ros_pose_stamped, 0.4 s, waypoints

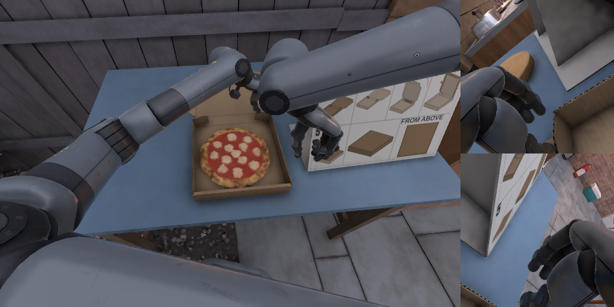R 421 -113 945, -30 0 -95, 21 -97 -7, 26, tips 17 25 124, 25 68 125, 6 68 125, -13 40 66. L 655 -1 852, 6 -16 -98, -37 91 -17, 36, tips 17 -20 123, 26 -73 125, 6 -73 125, -13 -41 67. Base. Head 12 56. Camera 121 14 1343, 55 11 -83, 20 -98 0
right_pose: {position: {x: 0.4212, y: -0.1125, z: 0.9452}, orientation: {x: -0.982, y: -0.112, z: 0.151, w: 0.016}}
right_gripper: {position: 0.0264}
right_thumb: {thumb_x: 0.0171, thumb_y: 0.0254, thumb_z: 0.1237}
right_index: {index_x: 0.0254, index_y: 0.0681, index_z: 0.1248}
right_middle: {middle_x: 0.0056, middle_y: 0.0685, middle_z: 0.1245}
right_ring: {ring_x: -0.0131, ring_y: 0.0401, ring_z: 0.0663}
left_pose: {position: {x: 0.6545, y: -0.0014, z: 0.8518}, orientation: {x: -0.190, y: 0.978, z: -0.086, w: 0.014}}
left_gripper: {position: 0.0364}
left_thumb: {thumb_x: 0.0169, thumb_y: -0.0200, thumb_z: 0.1235}
left_index: {index_x: 0.0259, index_y: -0.0727, index_z: 0.1251}
left_middle: {middle_x: 0.0056, middle_y: -0.0731, middle_z: 0.1247}
left_ring: {ring_x: -0.0131, ring_y: -0.0407, ring_z: 0.0671}
base: {forward: 0.0000, left: 0.0000, turn_left: 0.000}
head: {pan: 0.202, tilt: 0.980}

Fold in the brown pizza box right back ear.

right_pose: {position: {x: 0.4206, y: -0.1125, z: 0.9455}, orientation: {x: -0.982, y: -0.112, z: 0.150, w: 0.016}}
right_gripper: {position: 0.0262}
right_thumb: {thumb_x: 0.0172, thumb_y: 0.0255, thumb_z: 0.1237}
right_index: {index_x: 0.0253, index_y: 0.0684, index_z: 0.1243}
right_middle: {middle_x: 0.0056, middle_y: 0.0684, middle_z: 0.1245}
right_ring: {ring_x: -0.0132, ring_y: 0.0400, ring_z: 0.0663}
left_pose: {position: {x: 0.6235, y: -0.0115, z: 0.8439}, orientation: {x: -0.190, y: 0.978, z: -0.086, w: 0.015}}
left_index: {index_x: 0.0256, index_y: -0.0727, index_z: 0.1251}
left_middle: {middle_x: 0.0056, middle_y: -0.0734, middle_z: 0.1247}
left_ring: {ring_x: -0.0132, ring_y: -0.0407, ring_z: 0.0672}
